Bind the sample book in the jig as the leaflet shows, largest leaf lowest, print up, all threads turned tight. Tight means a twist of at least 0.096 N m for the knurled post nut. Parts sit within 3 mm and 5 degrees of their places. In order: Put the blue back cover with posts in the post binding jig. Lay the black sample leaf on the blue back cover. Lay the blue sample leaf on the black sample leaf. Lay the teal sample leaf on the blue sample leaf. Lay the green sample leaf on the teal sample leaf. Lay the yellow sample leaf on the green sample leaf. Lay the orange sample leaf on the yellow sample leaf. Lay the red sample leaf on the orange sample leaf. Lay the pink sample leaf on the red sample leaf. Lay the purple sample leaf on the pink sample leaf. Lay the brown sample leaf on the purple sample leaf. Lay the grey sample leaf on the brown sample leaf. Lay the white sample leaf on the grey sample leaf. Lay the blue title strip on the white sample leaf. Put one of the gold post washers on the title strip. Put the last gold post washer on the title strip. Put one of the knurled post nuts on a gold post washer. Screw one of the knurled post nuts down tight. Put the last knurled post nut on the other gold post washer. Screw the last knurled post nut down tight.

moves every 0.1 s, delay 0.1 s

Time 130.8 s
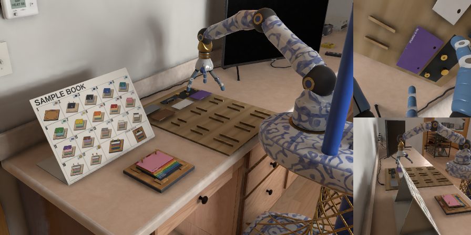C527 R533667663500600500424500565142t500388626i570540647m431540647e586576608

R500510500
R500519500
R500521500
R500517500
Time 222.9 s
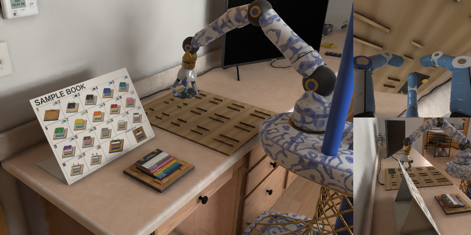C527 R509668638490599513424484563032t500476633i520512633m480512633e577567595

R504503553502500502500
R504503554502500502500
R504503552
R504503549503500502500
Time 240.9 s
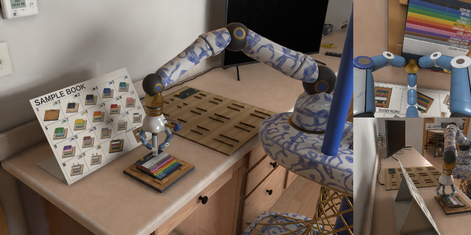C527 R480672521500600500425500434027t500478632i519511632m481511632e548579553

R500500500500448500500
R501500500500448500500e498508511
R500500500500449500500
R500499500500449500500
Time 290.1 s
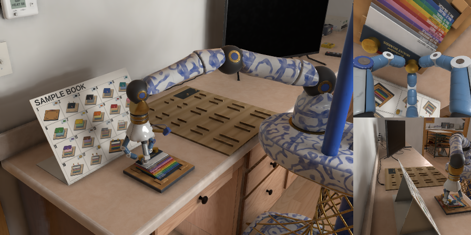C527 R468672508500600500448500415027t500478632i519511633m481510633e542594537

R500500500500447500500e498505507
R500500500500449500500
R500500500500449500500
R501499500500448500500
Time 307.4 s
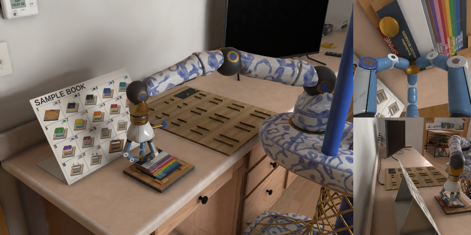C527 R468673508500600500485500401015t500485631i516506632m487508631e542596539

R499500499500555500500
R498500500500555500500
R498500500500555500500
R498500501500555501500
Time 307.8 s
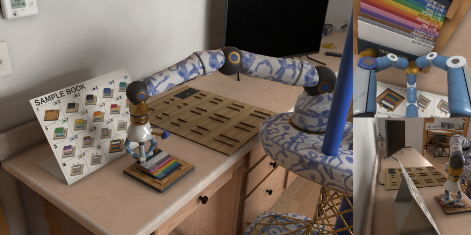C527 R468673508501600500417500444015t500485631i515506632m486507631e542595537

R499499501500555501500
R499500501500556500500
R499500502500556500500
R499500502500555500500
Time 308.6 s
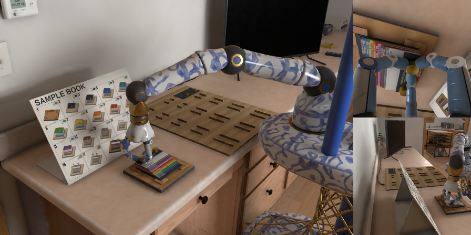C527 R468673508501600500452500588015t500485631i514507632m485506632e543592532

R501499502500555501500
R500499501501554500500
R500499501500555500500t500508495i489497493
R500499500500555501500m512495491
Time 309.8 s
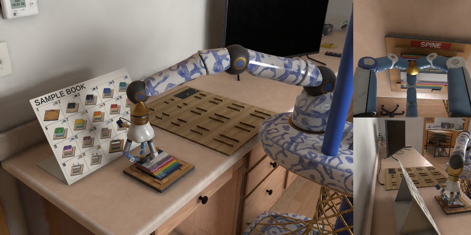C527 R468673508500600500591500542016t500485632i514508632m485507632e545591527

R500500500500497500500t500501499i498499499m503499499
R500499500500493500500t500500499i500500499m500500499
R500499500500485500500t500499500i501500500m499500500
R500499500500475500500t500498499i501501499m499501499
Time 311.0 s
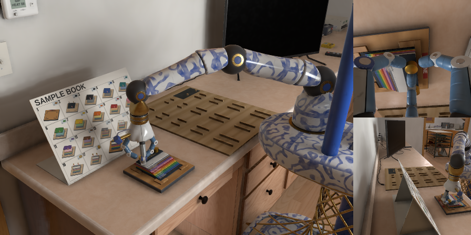C527 R468673508500600500468500595026t500479632i519510632m481510632e544592531

R500499499500448499500
R500500500500447499500t500499500
R500500501500448500500
R501499500500448500500
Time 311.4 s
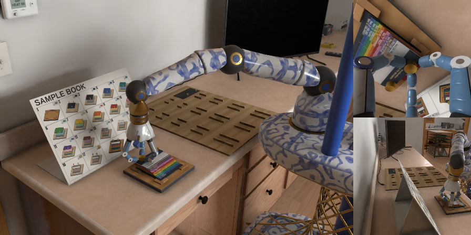C527 R468673508500600500410500543027t500478632i519511633m481511633e543593534

R500499499500449499500
R500500500500449499500
R500500501500448500500
R500500500500449500500
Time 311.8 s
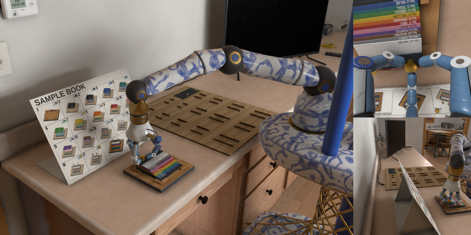C527 R468673508500600500405500467028t500478632i519511633m481511633e543594536

R500500500500448499500
R500500500500448499500
R500499500500449500500e498504508
R501500500499448500500
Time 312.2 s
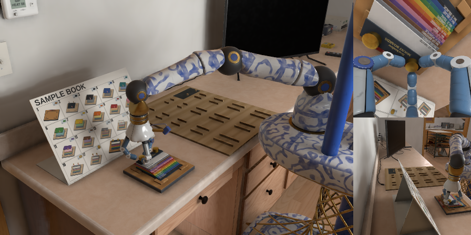C527 R468673508500600500456501410028t500478632i519511633m481511633e542595537

R500500500500448500500
R500500500500448500500
R500499499500449500500
R500500500500448500500
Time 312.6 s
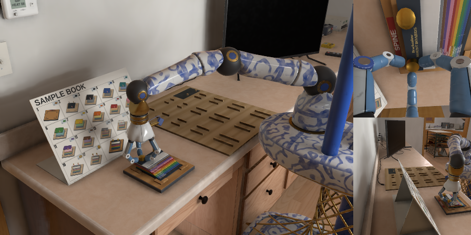C527 R468673508500600500532500405028t500478632i519511633m481511633e542596540

R500500500500448500500
R500500500500449500500
R500500501500448500500
R500499500500452500500
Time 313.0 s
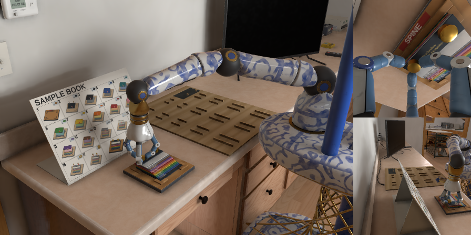C527 R468673508500600500590500456028t500478632i519511633m481511633e541597541

R500499500500469500500
hold
hold
hold
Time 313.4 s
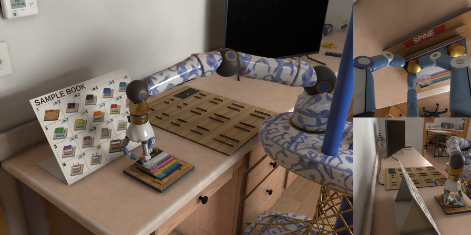C527 R468673508500600500600500491028t500478632i519511633m481511633e541598542

R500500500500502500500t500505500i495497500m504498500
R500500500500504500500
R501500500500508500500t500505500i499500500m504498500
R501500500500512500500t500504500i501501499m501500500
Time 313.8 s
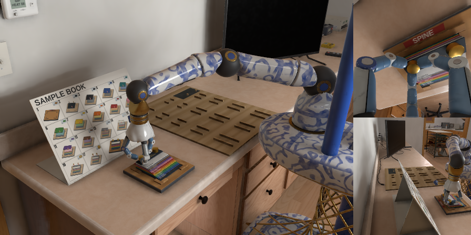C527 R468673508500600500599500485020t500483632i516509633m484509633e541598542

R500500499500520500500t500503500
R500501499500530500500t500500499i495497498m504498498
R500501499500541500500t500504496i489493494m510494494e501501499
R500500499500549500500t500508493i483491489m515491489
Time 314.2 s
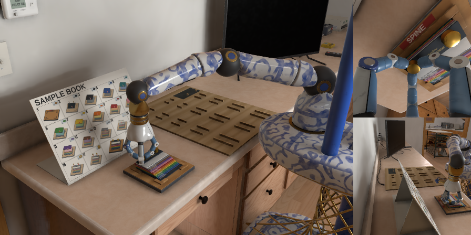C527 R468673508500600500583500444018t500484632i516508632m486508632e541598541

R499500500500553500500t500510493i483492488m514491489
R499499499500555500500t500509494
R499499499500554500500i483494489
R499499500500554500500
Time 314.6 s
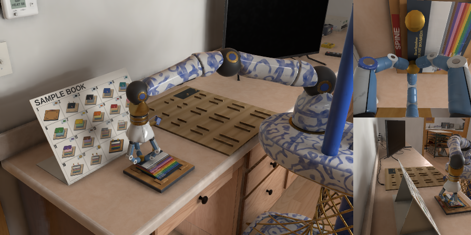C527 R468673508501600500517500401016t500485631i516507632m487507631e542597539

R499499500500554501500
R499499499500554501500
R499499499500555500500
R498499500500555500500e500502496
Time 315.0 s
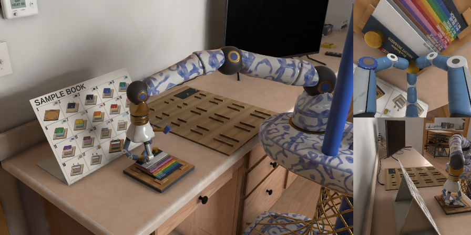C527 R468673508500600500448500414016t500484631i515506632m486507631e542595538

R498499500500555500500
R498499500500552501500
R499499501500543501500
R499499501500534500500i485495491m514495491
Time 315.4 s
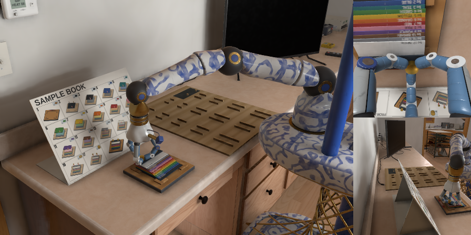C527 R468673508500600500403500476015t500484631i514506631m486506631e542595536

R499499501500529500500
R499499501500528501500
R499499501500527501500
R499499501500527500500
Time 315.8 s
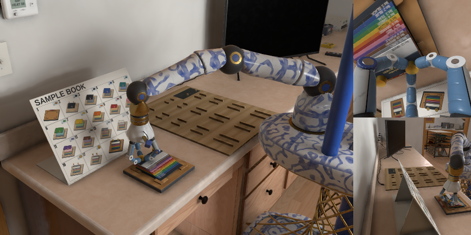C527 R468673508500600500402500521015t500484631i515506631m486506631e543593535

R499499501500528500500
R499499502500528500500
R499499501500527500500
R499499501500527500500
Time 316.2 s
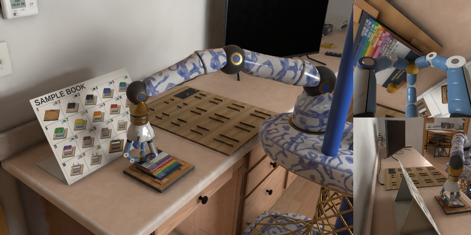C527 R468673508500600500419500559015t500484631i515506631m486507632e543593534

R500499501500527500500i484496490m513492490
R500499501501528500500
R500499501500528500500
R500499501500526501500
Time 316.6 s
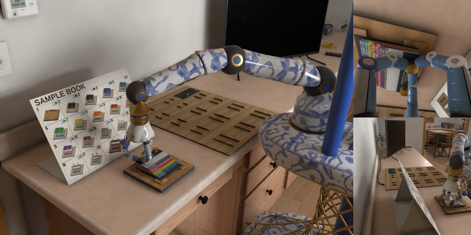C527 R468673508501600500450500587015t500484631i515505631m488509631e543592532

R500499501500520501500i483498489m511489490
R500499500500513500500
R500500500500498500500
hold
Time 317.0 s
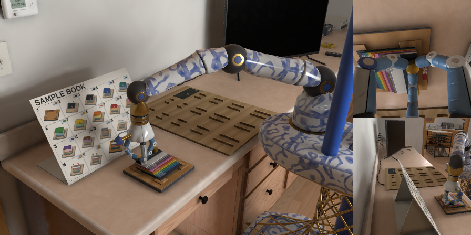C527 R468674508500600500472500596015t500485631i516505632m488509631e544591532

Ri482498489m510489491
hold
hold
R500499501500498500500t500508495i487496491m509492493
R500499501500494500500t500503498i494499497m504496497
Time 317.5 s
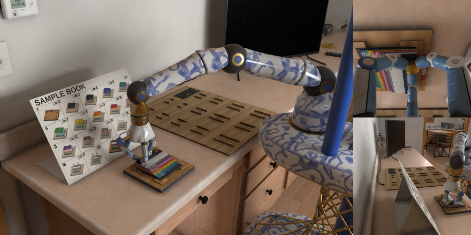C527 R468674508500600500467500594015t500485631i515506632m487508631e544591532

R500499500500490500500t500499500i500499500m500501500
R500499500500488500500t500499500i501501500m499501500
R500499500500489500500t500499500i501501500m499501500
R500498500500490500500t500499499i502502499m498501499
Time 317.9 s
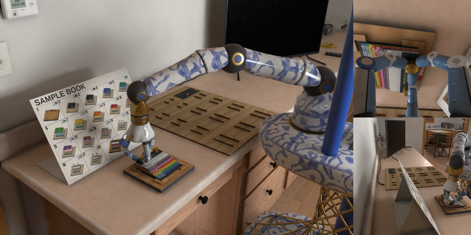C527 R468673508500600500451500587020t500482632i517507632m486509632e544591532

R500493500500491500500t500496500i504503500m495503500
R500487500500491500500t500494500i504504500m495503500
R502481500500492500500t500494500m496502501
R505477499500492499500t500498501m497501501
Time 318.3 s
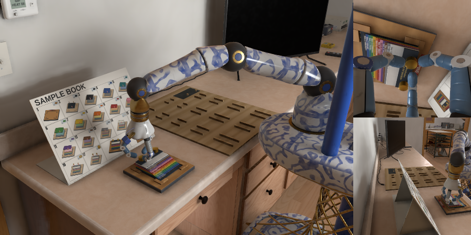C527 R468669508499600500441499580029t500477632i520510632m481512632e544590533

R512472497500492499500i500501501
R519468496500492500500
R523468496500493500500i500501500
R523473496500493499500
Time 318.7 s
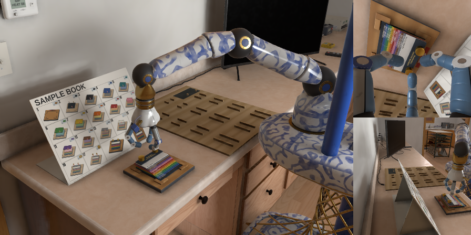C527 R476655507499600500431499572032t500476633i521511633m479512632e550575535

R518480496500492499500
R514485496500492499500
R508492498
hold
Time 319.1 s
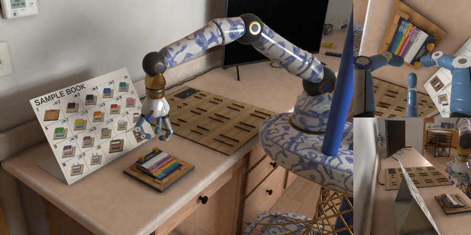C527 R482649505499600500424499565032t500476633i521512632m479512632e555568536

hold
hold
hold
hold
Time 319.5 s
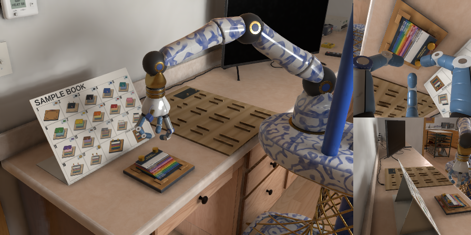C527 R482649505500600500424500565032t500476633i521512632m479512632e555568536

hold
hold
hold
hold
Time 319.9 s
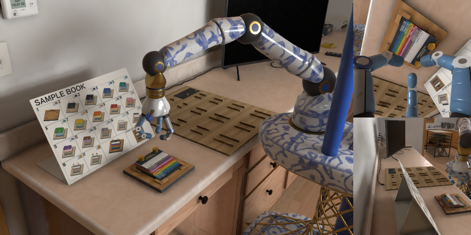C527 R482649505500600500424500565032t500476633i521512632m479512632e555568536

hold
hold
hold
hold
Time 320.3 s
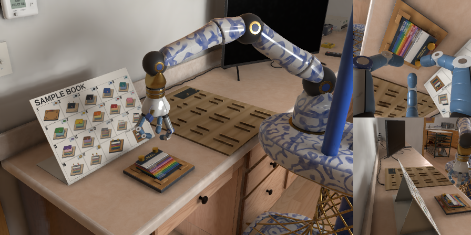C527 R482649505500600500424500565032t500476633i521512632m479512632e555568536

done
